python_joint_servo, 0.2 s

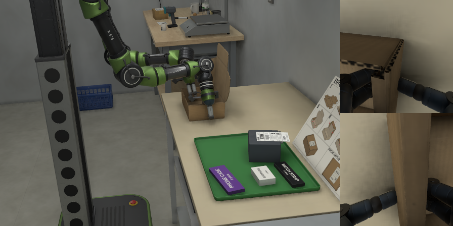R joints -18 13 78 -32 -98 -73, 535 -120 825, 7 13 -99, 1 99 14, 11, tips 0 -5 123, 12 23 129, -12 23 129. L joints -18 4 90 -32 -97 -73, 498 123 830, 13 -16 -98, 2 99 -16, 2, tips 0 8 122, 12 -11 130, -12 -11 129. Torso joints 701. Base. Camera 210 -1882 1589, 8 92 -38, 99 -11 -5
right.servo_j([-0.313, 0.223, 1.366, -0.556, -1.705, -1.268])
right.gripper.move(0.011)
right.move_thumb(0.000, -0.005, 0.123)
right.move_index(0.012, 0.023, 0.129)
right.move_middle(-0.012, 0.023, 0.129)
left.servo_j([-0.323, 0.076, 1.567, -0.550, -1.690, -1.269])
left.gripper.move(0.002)
left.move_thumb(0.000, 0.008, 0.122)
left.move_index(0.012, -0.011, 0.130)
left.move_middle(-0.012, -0.011, 0.129)
torso.move(0.701)
base.move(0.000, 0.000, 0.000)

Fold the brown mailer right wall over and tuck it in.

right.servo_j([-0.316, 0.224, 1.373, -0.561, -1.715, -1.272])
right.gripper.move(0.000)
right.move_thumb(0.000, 0.008, 0.114)
right.move_index(0.012, 0.015, 0.127)
right.move_middle(-0.012, 0.015, 0.127)
left.servo_j([-0.327, 0.082, 1.524, -0.550, -1.670, -1.254])
left.gripper.move(0.000)
left.move_thumb(0.000, -0.003, 0.119)
left.move_index(0.012, 0.004, 0.123)
left.move_middle(-0.012, 0.002, 0.123)
torso.move(0.700)
